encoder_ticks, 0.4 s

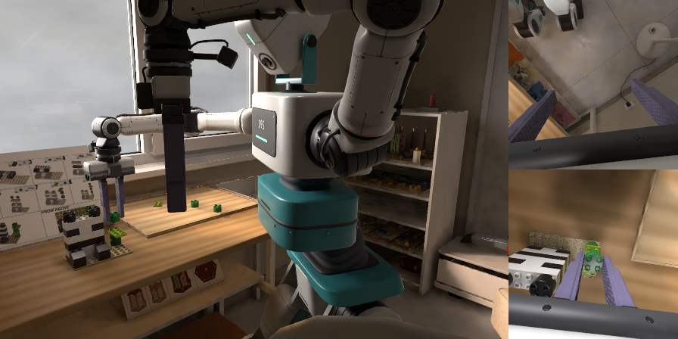R joints 85 48 -85 86 87 -91 -82, 521 -291 99, 0 0 -100, -87 -49 0, 30. L joints -18 132 42 114 -47 88 -135, 355 260 316, 0 0 -100, 0 100 0, 128. Torso joints 306. Base. Camera 369 811 467, -24 -95 -22, -97 24 0
3020,2593,1076,3024,3036,1012,1119,30,1842,3553,2522,3340,1512,3046,511,128,306,0,0,2048

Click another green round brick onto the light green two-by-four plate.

3016,2590,1048,3020,3035,1048,1129,21,1842,3553,2523,3339,1512,3047,511,128,305,0,0,2048
